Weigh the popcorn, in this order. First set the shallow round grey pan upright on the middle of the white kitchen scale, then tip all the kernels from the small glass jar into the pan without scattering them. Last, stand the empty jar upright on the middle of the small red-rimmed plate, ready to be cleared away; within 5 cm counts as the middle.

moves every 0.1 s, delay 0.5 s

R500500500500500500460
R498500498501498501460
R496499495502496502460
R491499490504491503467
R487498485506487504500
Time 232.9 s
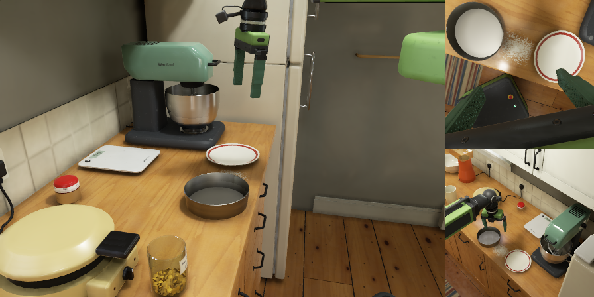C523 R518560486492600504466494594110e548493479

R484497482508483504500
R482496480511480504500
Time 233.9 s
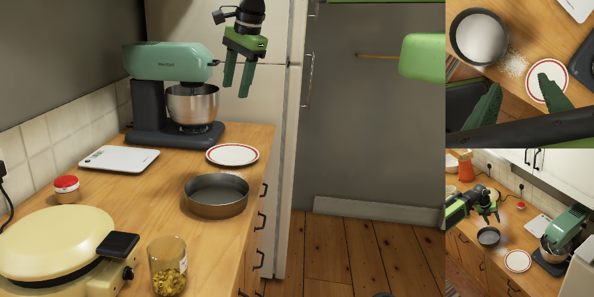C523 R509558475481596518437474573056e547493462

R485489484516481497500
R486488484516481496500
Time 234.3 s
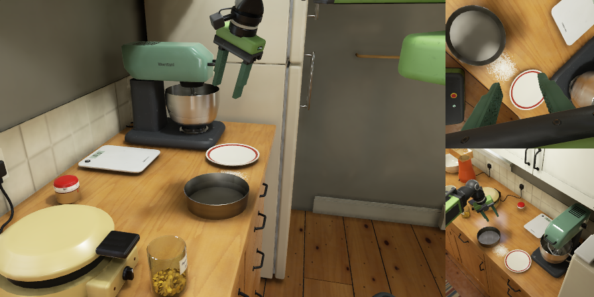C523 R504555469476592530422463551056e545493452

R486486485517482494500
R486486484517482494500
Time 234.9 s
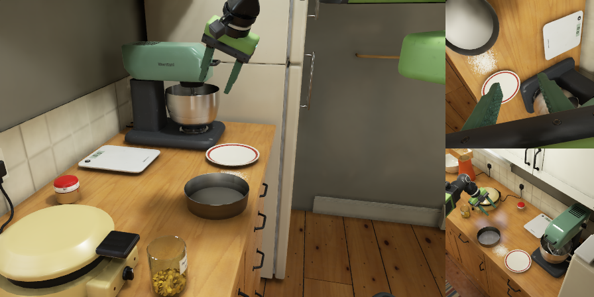C523 R497549461470584545409461513056e541493436

R486482484518485492500
R486481484519485491500
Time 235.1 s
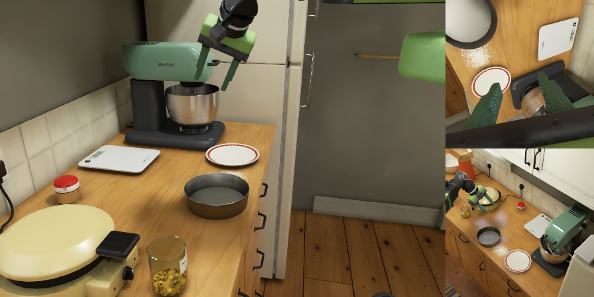C523 R495547459469581550407464501056e540493432

R486480483519485491500
R485479483519486491500
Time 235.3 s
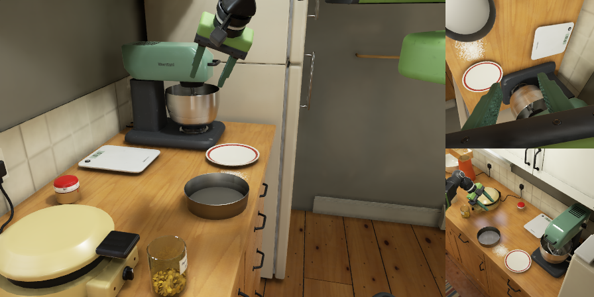C523 R492544456467577555406468489056e538493427

R485479483519486491500
R485479483519487490500
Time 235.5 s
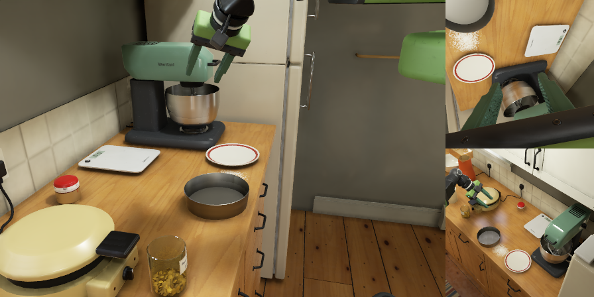C523 R491542454466574558406472480056e538493424

R486480484517489491500
R488482485515490492500
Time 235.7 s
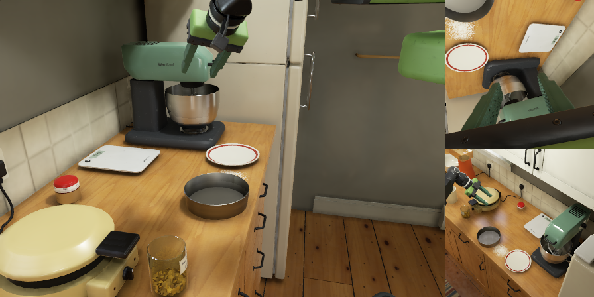C523 R488539451464568564407482467056e535493417

R491485488512493493500
R493488492510494495500
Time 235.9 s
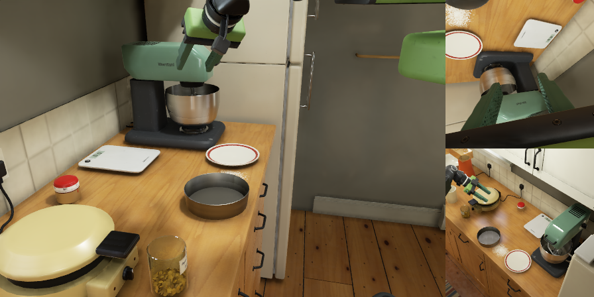C523 R486535448462563568409490459056e534493412

R495492495
R497496497504498498500
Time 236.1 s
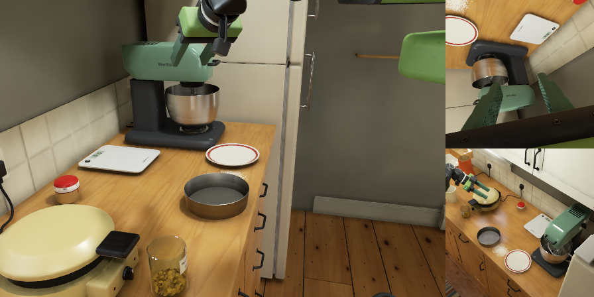C523 R484533446461560570412498453056e533493410

R499498499
hold
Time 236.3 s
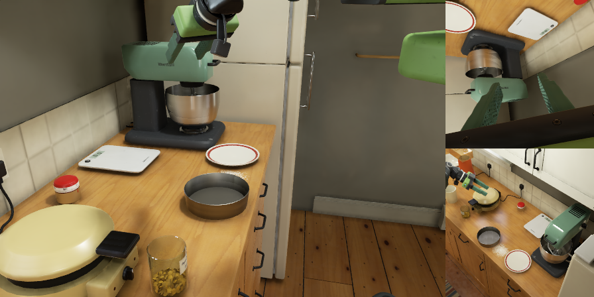C523 R482530443460555573415507448056e531493405

hold
hold
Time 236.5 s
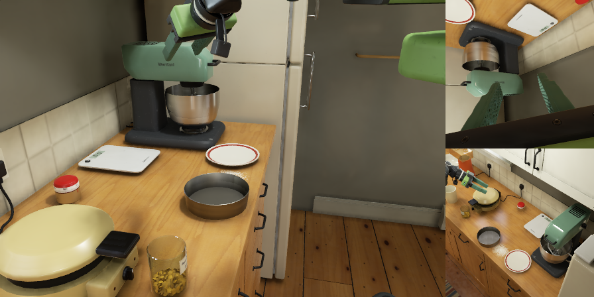C523 R481528442459552575416511446056e531493403

R500501500
R500504500
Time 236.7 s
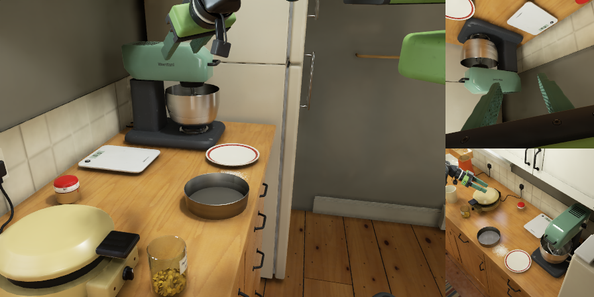C523 R481528442459552575417513446056e531493402

R500509500e500509500
R500514500e500513501
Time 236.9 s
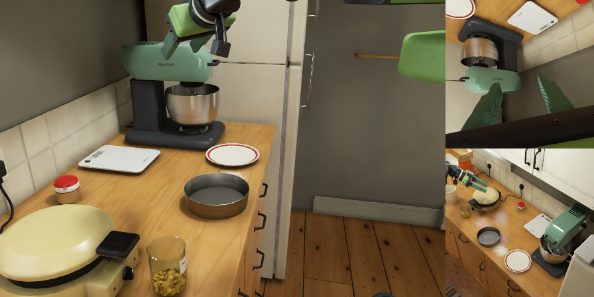C523 R481527442459552575417513446056e530493402

R500519500e500518501
R500523500e500523501
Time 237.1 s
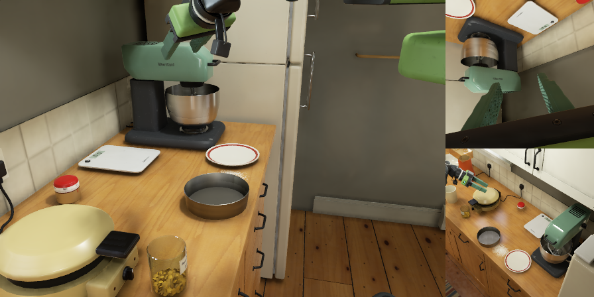C523 R481527442459552575417513446056e530493402

R500528501e500526501
R500532501e500529502
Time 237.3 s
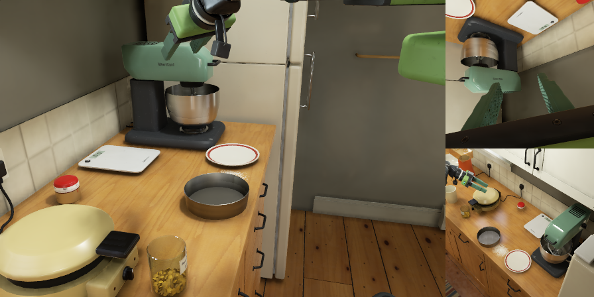C523 R481528442459551575417513446056e530493402

R500537500e499530503
R500536500e499530502
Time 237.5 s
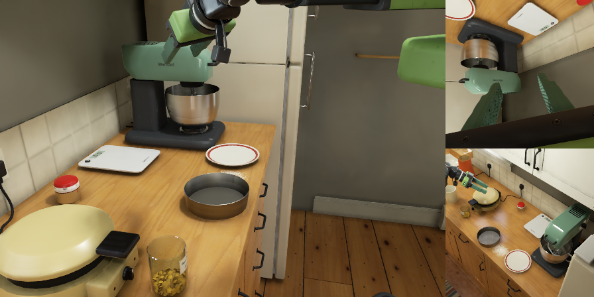C523 R481531442459551575417513446056e530497402

R500535500e499530501
R500534500501500501500e500530501
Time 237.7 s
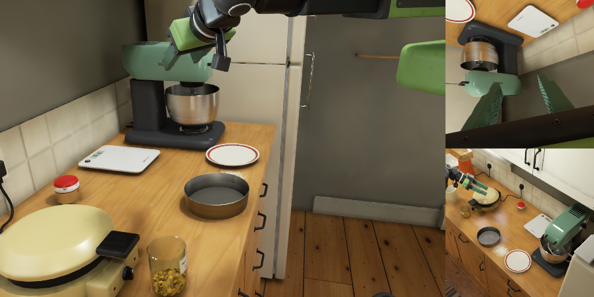C523 R481535442459551575417513446056e530501402

R500534500e500530501
R500533500e500530500
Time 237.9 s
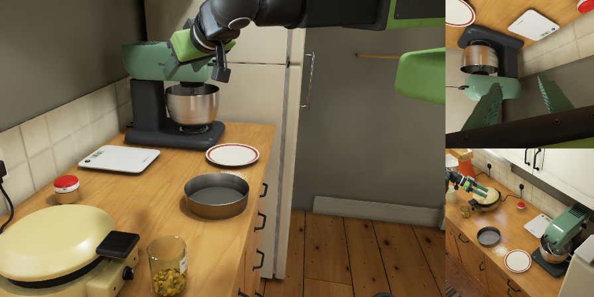C523 R481541442459552575417513446056e530506402

R500533500e500530500
R500532500e500530500
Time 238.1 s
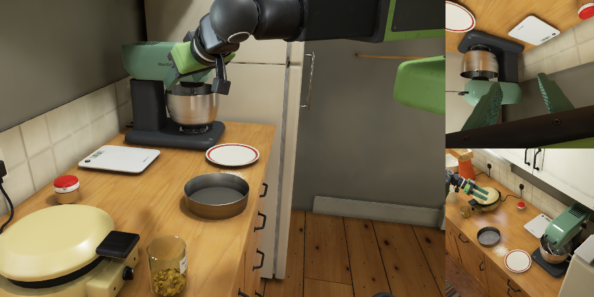C523 R481546442460553575417513446056e530511403

R500533500e500530500
R500533500e499530500
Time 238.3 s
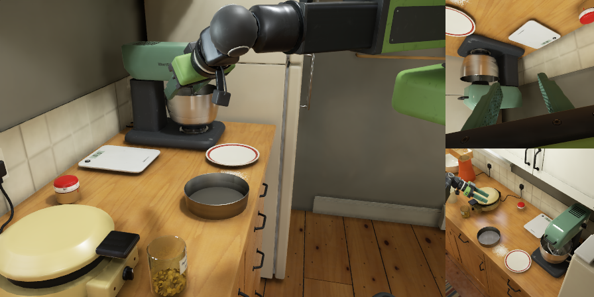C523 R481551442460553575417513446056e530516403

R500533500e499530500
R500533500e499530500
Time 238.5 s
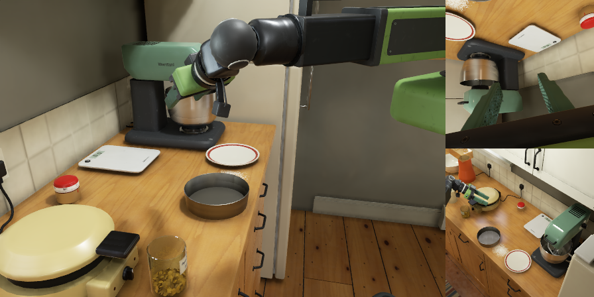C523 R481556442460553574417513446056e530521403

R500533500e499530500
R500533500e499530501
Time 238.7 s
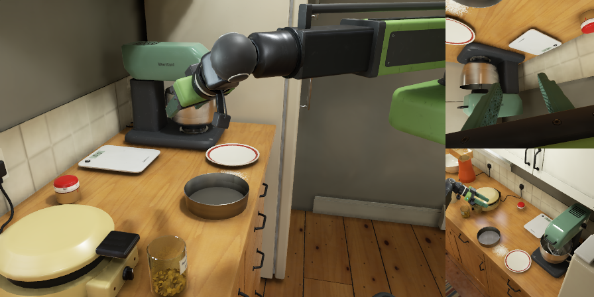C523 R481561442459553575417513446056e530526403

R500533500e499530501
R500533500e499530500
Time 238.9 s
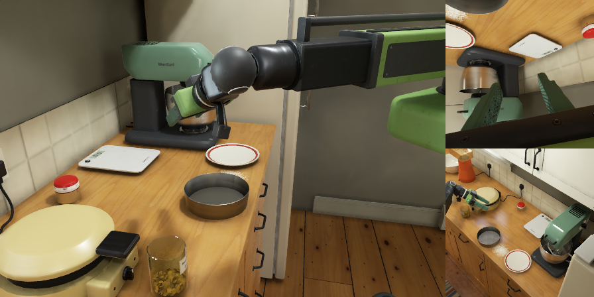C523 R481566442459553574417513446056e530531403

R500532500e499530500
R500533500e499530501
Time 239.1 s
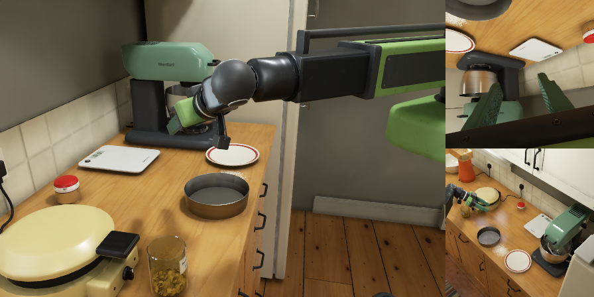C523 R481571442460553574417513446056e530536403

R500532500e499530500
R500533500e499530500
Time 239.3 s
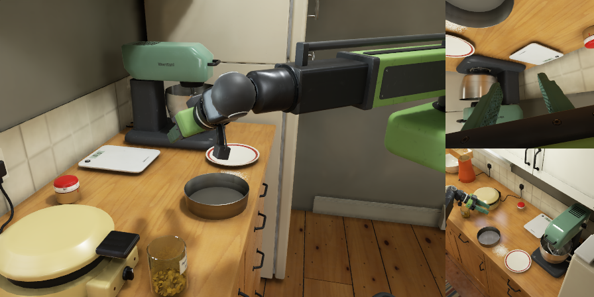C523 R481576442460553574417513446056e530541403

R500532500e499530500
R500533500e499530500
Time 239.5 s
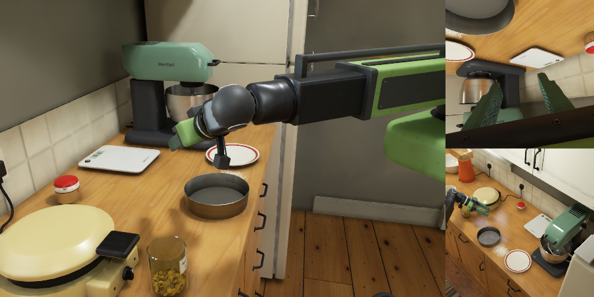C523 R481581442460553574417513446056e530546403

R500532500e499530500
R500533500e499530501
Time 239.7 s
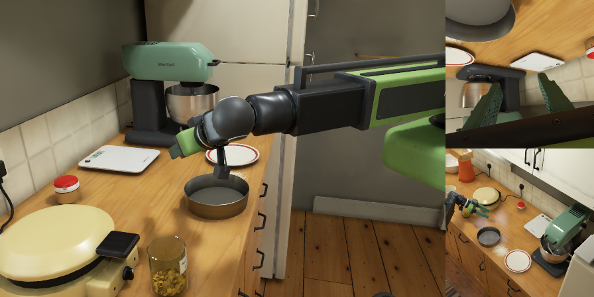C523 R481586442459553574417513446056e530551403

R500533501e499530501
R500531500e500530500
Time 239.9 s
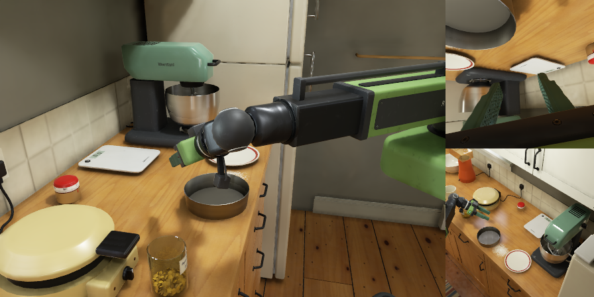C523 R481591442459553575417513446056e530556403

R499527500e500530499
R499522500e500525498
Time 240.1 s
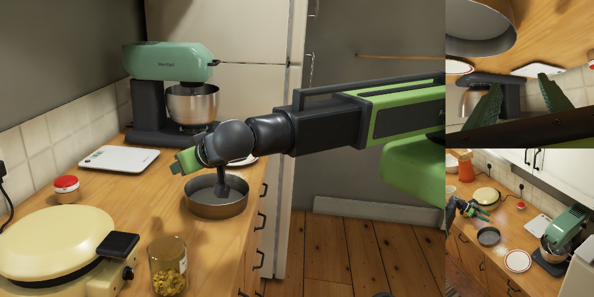C523 R481596442459553575417513446056e530561403

R500516500e500518499
R500510501e500511500
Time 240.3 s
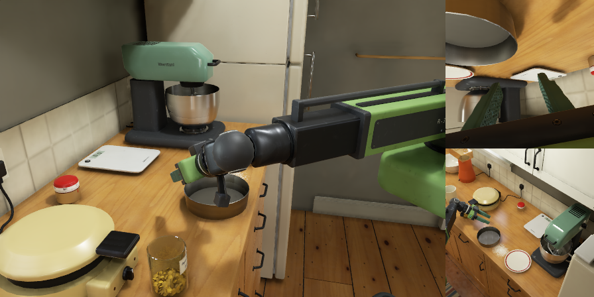C523 R481601442459553575417513446056e530566403

hold
hold
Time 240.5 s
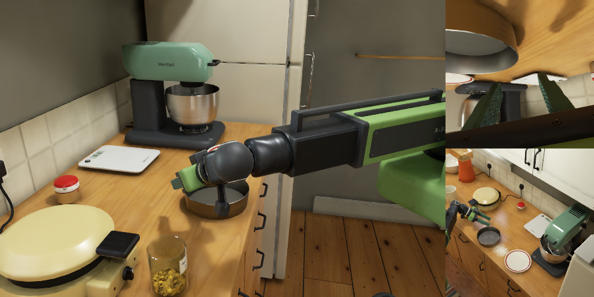C523 R481606442459552575417513446056e530571402

R500500500
hold
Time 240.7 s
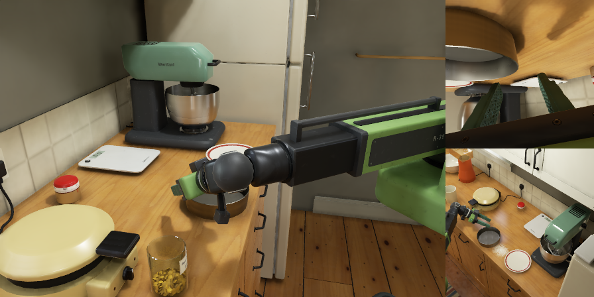C523 R480609442459552575417513446056e530574402

hold
R500506501497500499480
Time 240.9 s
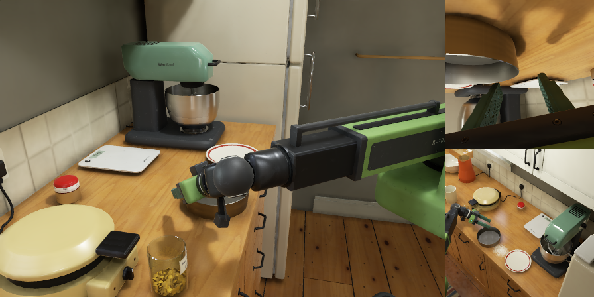C523 R481610442459552575417513446056e530575402

R500513503494500497500
R500520505491500495500
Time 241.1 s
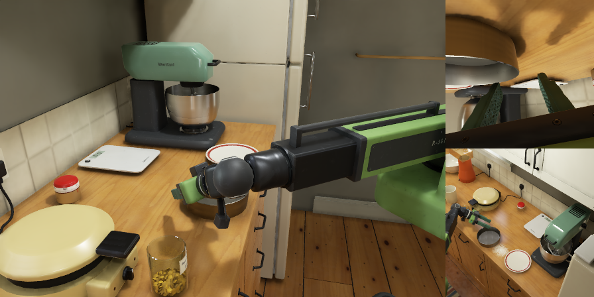C523 R480610442459552575417513446056e530576402

R500524506489500494500
R500523505489500494500
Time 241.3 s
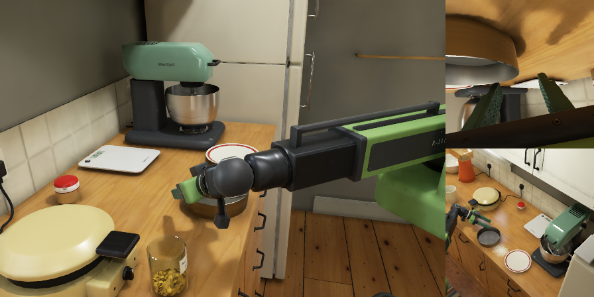C523 R481610442459552575417513446056e530576402

R500519505491500495500
R500512503494500497500
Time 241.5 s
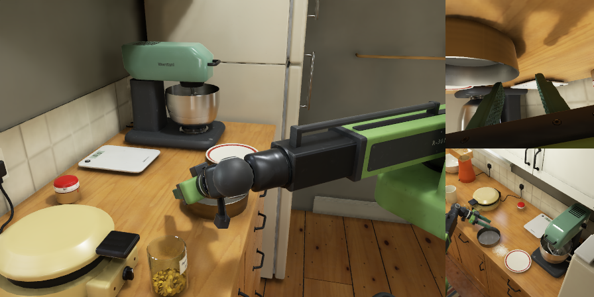C523 R481612442460554574417512446036e530576403

hold
hold
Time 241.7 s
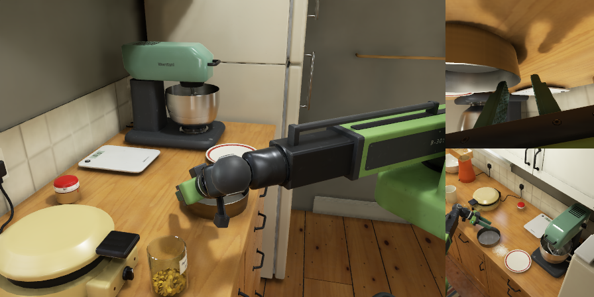C523 R481615443461559571417512445036e529576406

R500501500
hold
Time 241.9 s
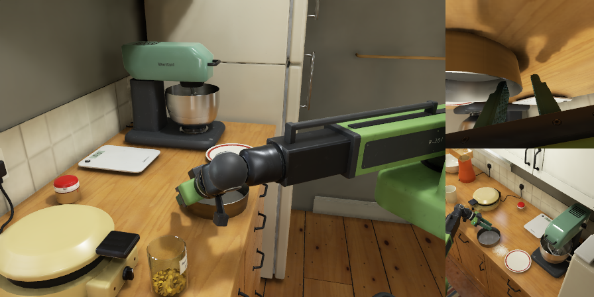C523 R480618444463564568418511445036e528576408

hold
R500500500500500500464
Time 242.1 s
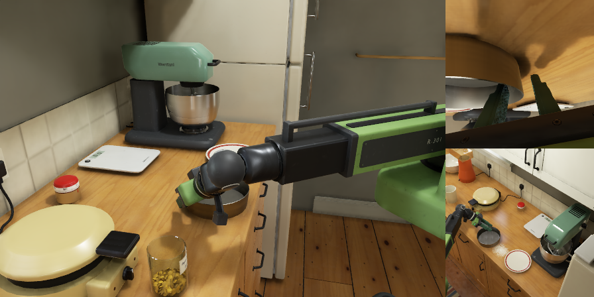C523 R481620444464566566418511444036e528576409

hold
hold
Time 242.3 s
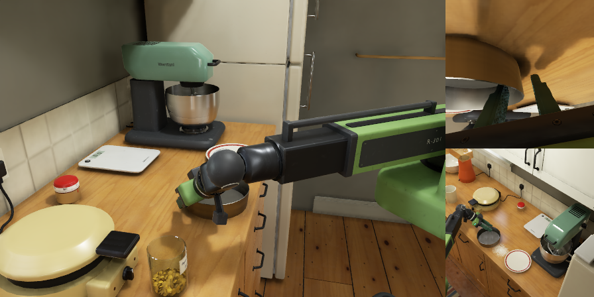C523 R481620444464566566418511444036e528576410

hold
hold
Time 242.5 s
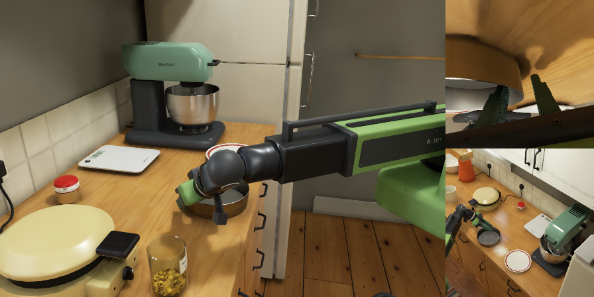C523 R481620444464566566418511444036e528576410

hold
hold
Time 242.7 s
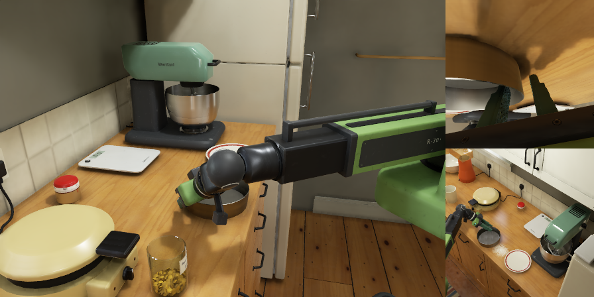C523 R481620444464566566418511444017e528576410

hold
R500497500
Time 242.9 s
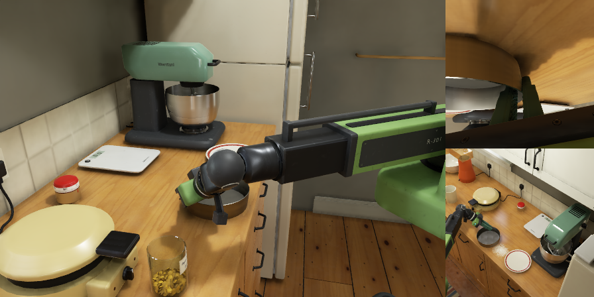C523 R481620444464566566418511444010e528576410

R500491500e500491500
R501481500e500483499
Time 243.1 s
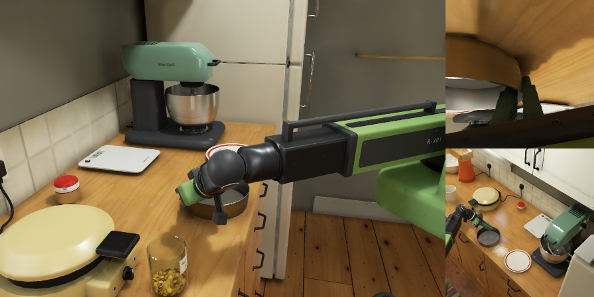C523 R481620444464566566418511444010e528576410

R501473500e500475499
R501469500e500471499
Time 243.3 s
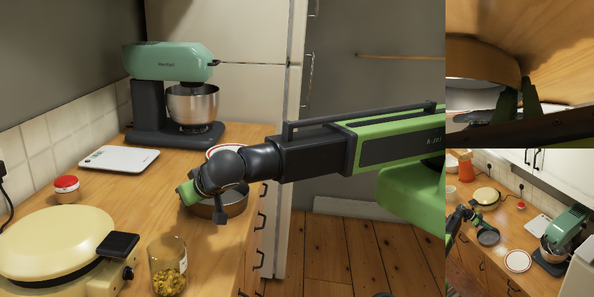C523 R481620444464566566418511444010e528576410

R500472500e499473499
R500481500e499481500
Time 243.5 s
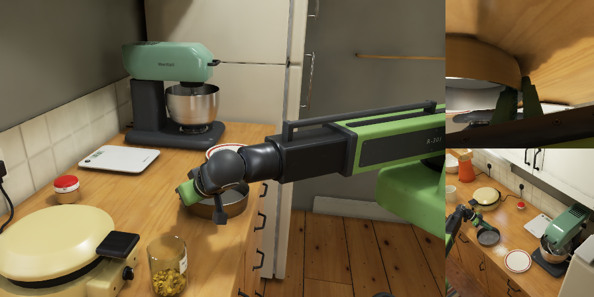C523 R480619444464566566418510444010e528575410

R500490500501500499500
hold
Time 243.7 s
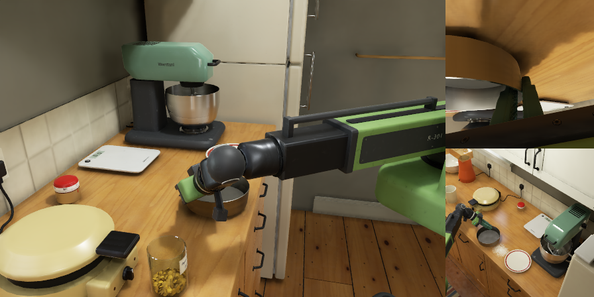C523 R481616444464566566418510444010e528571410

hold
hold
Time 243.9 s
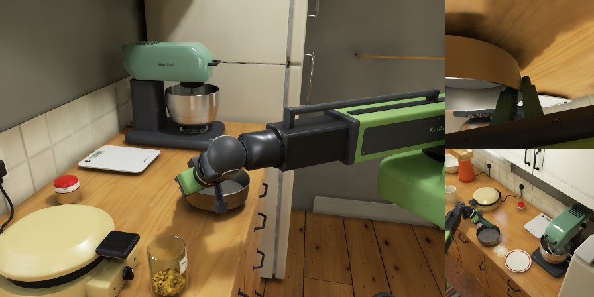C523 R481611444464566566418510444010e528566410

R493500506500497499500
R485500513500493499500
